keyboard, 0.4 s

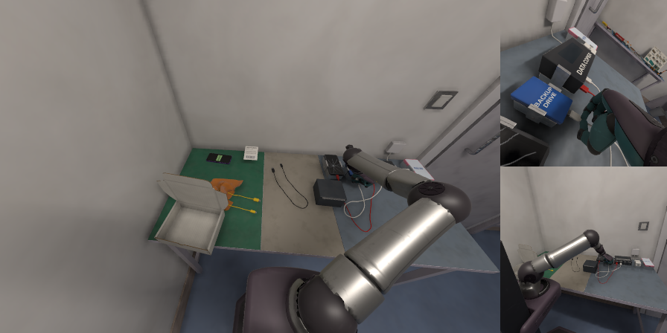R 561 697 531, 3 100 4, 99 -2 -11, 0, tips 17 39 107, 19 51 109, 7 45 63, -10 43 56, -22 42 51. Base. Camera 728, 0 73 68, 100 0 0

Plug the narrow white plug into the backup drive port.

> a1 r5 w6
